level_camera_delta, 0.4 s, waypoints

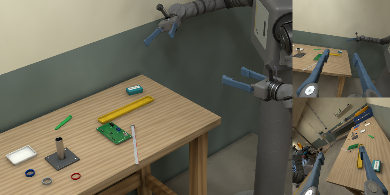R 12 892 2031, -39 11 -91, -82 41 40, 124. L 275 825 1520, -64 7 76, 77 3 64, 84. Camera 1151, -3 51 86, 100 5 0

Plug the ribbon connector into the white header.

R500500500 L353557554485514493462
